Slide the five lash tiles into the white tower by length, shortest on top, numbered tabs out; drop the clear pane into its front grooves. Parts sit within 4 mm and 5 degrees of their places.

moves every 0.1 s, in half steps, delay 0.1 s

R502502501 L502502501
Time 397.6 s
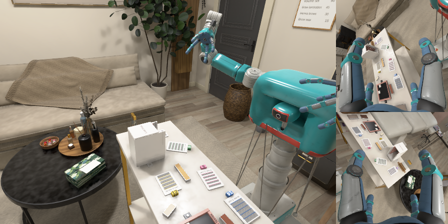C528 R538546490461564434425520563126t500427623i572500623m500572623r428500623e567568570 L610561379448561560578504563126t500573623i573500623m500427623r427500623e675587325

B505500505
B516500518
B530501537
R494506492 B542502553
L499504496 B550503564
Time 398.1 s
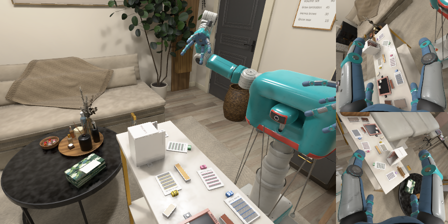C528 R529545476466564431421520558126t500427623i572500623m500572623r428500623e557568562 L608561370444561556573504568126t500573623i573500623m500427623r427500623e676587322

B554504566
B551505557
L501502498 B543507543
B531508520
R506498508 L503500505 B517510495
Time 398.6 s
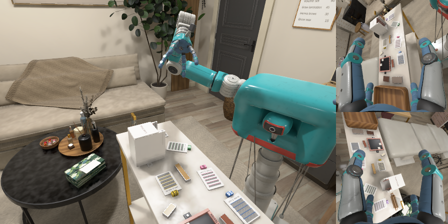C528 R508546426485564425409520536126t500427623i572500623m500572623r428500623e512568515 L611561344432561540554504584126t500573623i573500623m500427623r427500623e690587315

R505498512 L501500509
hold
R503502503
hold
hold
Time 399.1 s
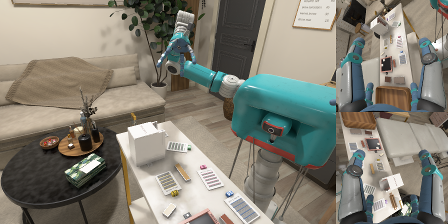C528 R506546428483564425410520538126t500427623i572500623m500572623r428500623e511568514 L607561343433561542556504583126t500573623i573500623m500427623r427500623e686587312

hold
hold
hold
hold
R508512496502502501500t500502500i499500500m500499500r501500500 B500500500
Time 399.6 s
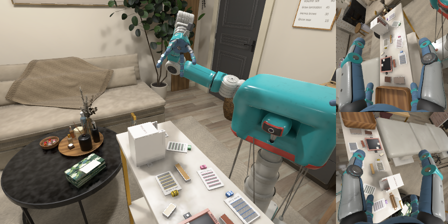C528 R506546429483564425410520538126t500427623i572500623m500572623r428500623e511568515 L608561344433561542556504583126t500573623i573500623m500427623r427500623e686587312

R515524486504502499500t500510500i490500500m500490500r510500500
R525542472509504497500t500512500i488500500m500488500r512500500
R531562455513506491500t500511500i489500500m500489500r511500500
R539580441510506486500t500508499i490500499m500490499r510500499
R549590438505506483500t500506500i489500500m500489500r511500500
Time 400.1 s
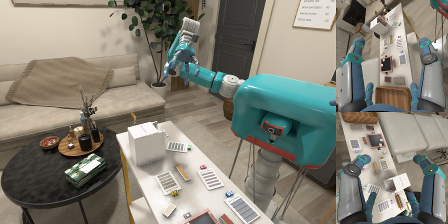C528 R514559419484571432413522544104t500441623i559500624m500559624r441500624e508570508 L608561343433561542556504583126t500573623i573500623m500427623r427500623e686587312

R551596438501506477500t500505500i489500500m500489500r511500500
R549598436498508472500t500505500i488500500m500488500r512500500
R547596435503510470500t500506500i489500500m500489500r511500500
R547592435511510470500t500507500i489500500m500489500r511500500
R550594432521510473500t500508500i488500500m500488500r512500500
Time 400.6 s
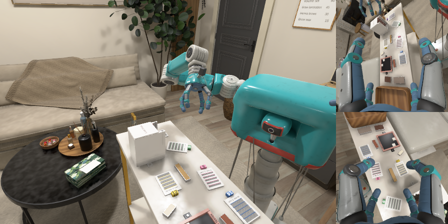C528 R528585401497577436425541552079t500450623i543500623m500543623r457500623e504580494 L608561344433561542556504583126t500573623i573500623m500427623r427500623e686587312

R550592434526512477500t500509500i488500500m500488500r512500500
R552592434527512479500t500509500i488500500m500488500r512500500
R552590432529512482500t500512500i488500500m500488500r512500500
R552590432530514484500t500512500i494500500m500494500r506500500
R554592433531514487500t500512500i494500500m500494500r506500500
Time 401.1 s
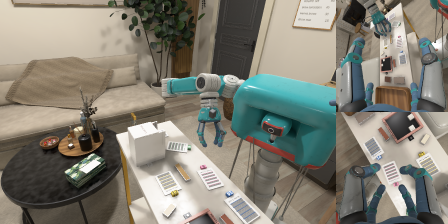C528 R542611383507591459440537571048t500465623i527500624m500527624r473500624e506588465 L608561344433561542556504583126t500573623i573500623m500427623r427500623e686587312

R552592434528514492500t500505500i497500499m500497499r503500499
R551590436527514494500t500507497i486500495m500486495r514500495
R547582443523512494500t500504500i499500500m500499500r501500500
R540570452518510497500t500506498i493500497m500493497r507500497
R527550468511508499500t500512496i486500493m500486493r514500493
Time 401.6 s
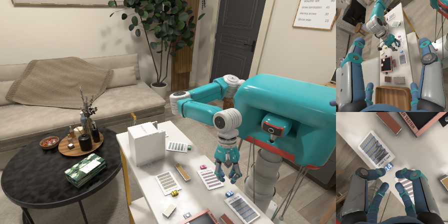C528 R555634367510598481451521584031t500475622i520500622m500520622r480500622e518595441 L608561343433561542556504583126t500573623i573500623m500427623r427500623e686587312

R515530484506504500500t500500501i502500501m500502501r498500501
R506516494502502501500t500498502i508500503m500508503r492500503
hold
hold
R501500503
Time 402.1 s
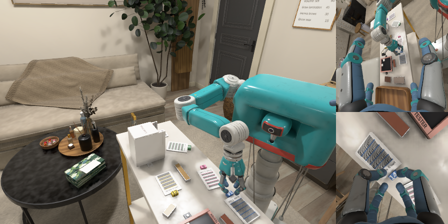C528 R557638365509598483453519586033t500477623i523500623m500523623r477500623e520597438 L608561344433561542556504583126t500573623i573500623m500427623r427500623e686587312

hold
hold
hold
R501502503
hold
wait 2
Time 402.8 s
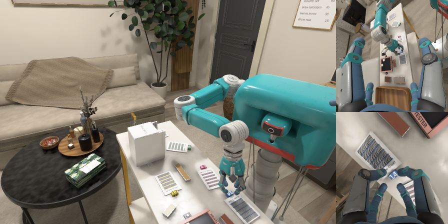C528 R557638365509598483453519586034t500476623i524500623m500524623r476500623e520597438 L608561344433561542556504583126t500573623i573500623m500427623r427500623e686587312

R503508503
R503516503
R503526503
R503530503498500499500
R503528503
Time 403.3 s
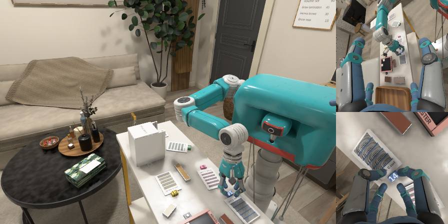C528 R558642366509598483453519586034t500476623i524500623m500524623r476500623e520599438 L608561344433561542556504583126t500573623i573500623m500427623r427500623e686587312

R501520503
hold
hold
hold
Rt500505500i496500500m500496500r504500500
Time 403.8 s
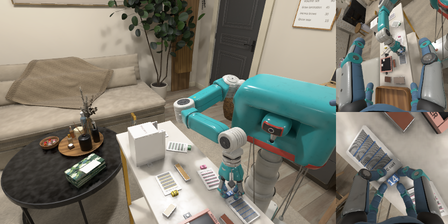C528 R558645366509598482453520586034t500476623i524500623m500523623r476500623e520601439 L608561344433561542556504583126t500573623i573500623m500427623r427500623e686587312

hold
Rt500505500i496500500r504500500
Rt500505500i495500500m500496500r505500500
Rt500505500m500496500
Rt500505500i495500500m500496500r505500500
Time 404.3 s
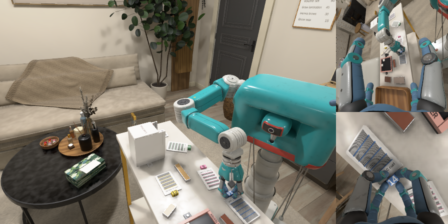C528 R558645366509598482453520586023t500483623i519500623m500519623r481500623e520601439 L608561344433561542556504583126t500573623i573500623m500427623r427500623e686587312

Rt500505500i495500500m500496500r505500500
Rt500505500i500500499m500496500r500500499
Rt500505500i500500499m500496500r500500499
Rt500500499m500498500
Rt500510494i482500492m500485492r518500492
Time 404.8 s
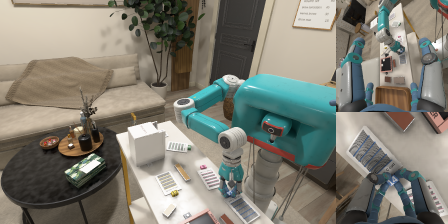C528 R558645366509598482453520586014t500488624i518500623m500515624r482500623e520601439 L608561344433561542556504583126t500573623i573500623m500427623r427500623e686587312

Rt500520486i469500481m500472480r531500481
Rt500527479i462500470m500464469r538500470
Rt500526480m500466471
R499496504
R497486510498506499500i464500471r536500471
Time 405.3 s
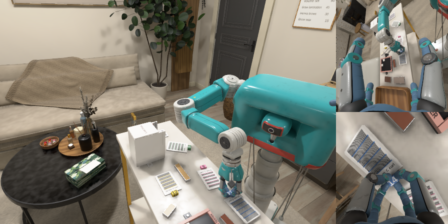C528 R558645366509598483453520586010t500490622i515500622m500513622r485500622e520601439 L608561344433561542556504583126t500573623i573500623m500427623r427500623e686587312

R493468521498516499500
R489450534498526499500
R483440553498536499500
R482434572498548499500
R480440586498556499500
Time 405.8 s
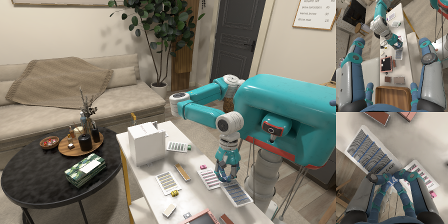C528 R554633375505598479474521594010t500490622i515500622m500513622r485500622e515596445 L608561343433561542556504583126t500573623i573500623m500427623r427500623e686587312

R481452595498560499500
R482470599498562499500
R479484602497562501500
R474498603497562501500
R471512602497560501500
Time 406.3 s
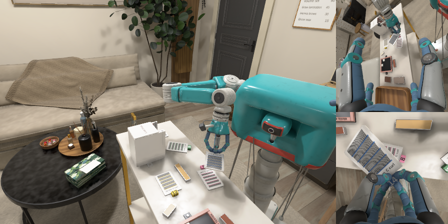C528 R547623404491597477535524591010t500490622i515500622m500513622r485500622e505589469 L608561344433561542556504583126t500573623i573500623m500427623r427500623e686587312

R462522601497558501500
R453528598497554501500
R443530595497552501500
R434532591499548502500
R430528577499542502500
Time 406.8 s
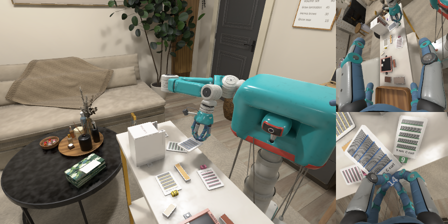C528 R535629428481596482571527565010t500490622i515500622m500513622r485500622e503589493 L608561344433561542556504583126t500573623i573500623m500427623r427500623e686587312

R433522561499534502500
R445514544500526500500
R461510524500516500500
R478506510499508502500
hold
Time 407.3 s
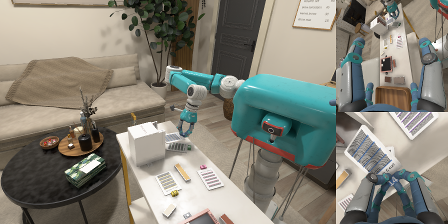C528 R519634441476596487585527545010t500490622i515500622m500513622r485500622e509584517 L608561344433561542556504583126t500573623i573500623m500427623r427500623e686587312

hold
hold
hold
hold
R502502501
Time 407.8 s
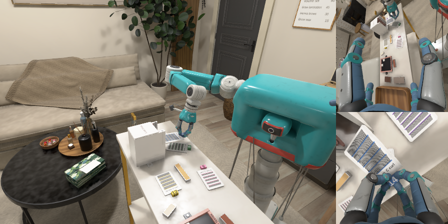C528 R519634441476596487585528545010t500490622i515500622m500513622r485500622e509584517 L608561344433561542556504583126t500573623i573500623m500427623r427500623e686587312

hold
R500502500
hold
R502502501
R502502501501500498500
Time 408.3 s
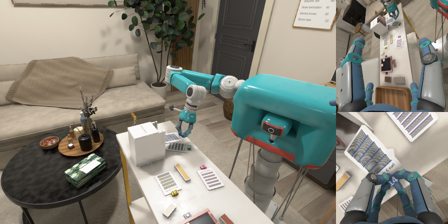C528 R519634441475596487585528545010t500490622i515500622m500513622r485500622e509584516 L608561344433561542556504583126t500573623i573500623m500427623r427500623e686587312

R501504496504500495500
R500506492505500491500
R497510484506498487500
R491510482507498485500
R484508483504500489500
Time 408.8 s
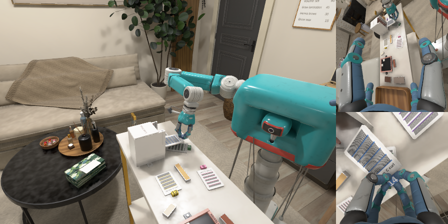C528 R518636438485599492587517546010t500490622i515500622m500513622r485500622e507587512 L608561344433561542556504583126t500573623i573500623m500427623r427500623e686587312

R478504485501500496500
R474502488
R473500487
R471500485
R467502484
